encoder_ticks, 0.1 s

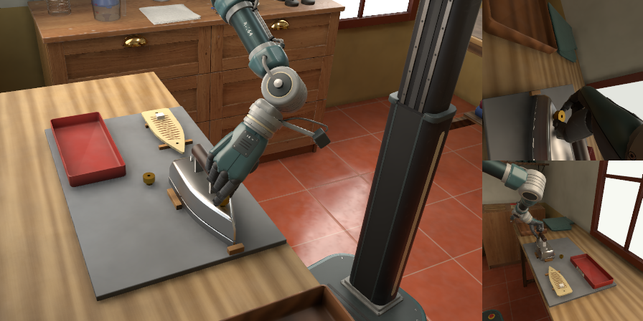R joints 66 16 -118 89 16 -65 77, 510 17 94, 16 -34 -93, 90 45 -1, 6, tips 20 35 123, 15 66 125, 6 45 62, -10 43 56, -22 42 51. Torso joints 900. Base. Camera 946 622 669, -51 -66 -55, -81 59 5
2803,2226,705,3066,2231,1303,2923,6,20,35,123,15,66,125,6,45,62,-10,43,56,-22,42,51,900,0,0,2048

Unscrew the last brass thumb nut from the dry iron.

2809,2237,695,3076,2209,1341,2902,0,18,73,101,26,17,94,6,45,62,-10,43,56,-22,42,51,900,0,0,2048
